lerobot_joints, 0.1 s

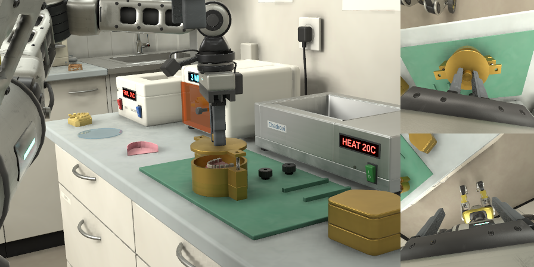R joints 153 7 -100 81 -29 100 -106, 278 29 1249, 0 0 -100, 0 -100 0, 110. L joints -7 113 6 100 112 -85 12, 369 457 1015, 0 1 -100, -1 100 1, 21. Torso joints 376. Base. Camera 212 -593 1271, 11 97 -23, 99 -13 -4
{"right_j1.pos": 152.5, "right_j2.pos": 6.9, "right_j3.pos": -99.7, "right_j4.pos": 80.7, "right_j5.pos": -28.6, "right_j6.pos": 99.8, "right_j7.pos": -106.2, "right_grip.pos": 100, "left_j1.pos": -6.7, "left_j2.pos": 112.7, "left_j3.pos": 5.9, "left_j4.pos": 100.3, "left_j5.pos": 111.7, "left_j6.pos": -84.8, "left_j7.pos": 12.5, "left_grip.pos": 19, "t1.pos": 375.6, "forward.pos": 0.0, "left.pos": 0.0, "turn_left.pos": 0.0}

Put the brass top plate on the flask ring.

{"right_j1.pos": 152.6, "right_j2.pos": 7.0, "right_j3.pos": -99.7, "right_j4.pos": 80.8, "right_j5.pos": -28.6, "right_j6.pos": 99.7, "right_j7.pos": -106.2, "right_grip.pos": 100, "left_j1.pos": -6.8, "left_j2.pos": 112.6, "left_j3.pos": 5.7, "left_j4.pos": 100.5, "left_j5.pos": 111.5, "left_j6.pos": -84.6, "left_j7.pos": 12.9, "left_grip.pos": 12, "t1.pos": 375.7, "forward.pos": -0.1, "left.pos": 0.0, "turn_left.pos": 0.0}
